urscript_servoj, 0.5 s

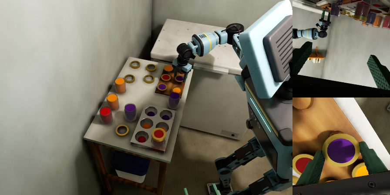R joints 123 102 -112 115 82 -79 -27, 317 -545 58, 0 -1 -100, -65 76 -1, 63. L joints 115 72 -110 108 -6 51 75, 439 205 197, 2 -98 -20, 100 2 0, 100. Torso joints 431. Base. Camera 686 484 1054, -10 -66 -74, -99 14 1
servoj([2.1536, 1.7824, -1.9520, 2.0010, 1.4309, -1.3862, -0.4669]) # right
rq_move(110) # right
servoj([2.0097, 1.2609, -1.9245, 1.8903, -0.0976, 0.8836, 1.3175]) # left
rq_move(24) # left
set_torso([0.431])
set_base([0.000, 0.000, 0.0000])

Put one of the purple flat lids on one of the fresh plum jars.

servoj([2.1806, 1.5857, -1.7839, 2.1418, 1.5437, -1.5582, -0.5469]) # right
rq_move(114) # right
